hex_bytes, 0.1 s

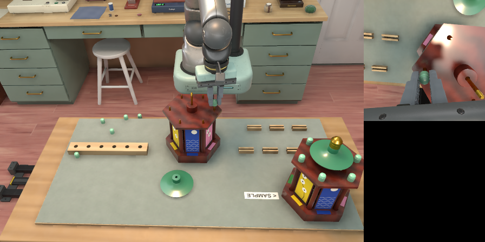R 75 613 756, 0 100 0, -99 0 -13, 15. Camera 820, -3 67 74, 100 4 0

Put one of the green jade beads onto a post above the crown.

80E80283E800800800FFF
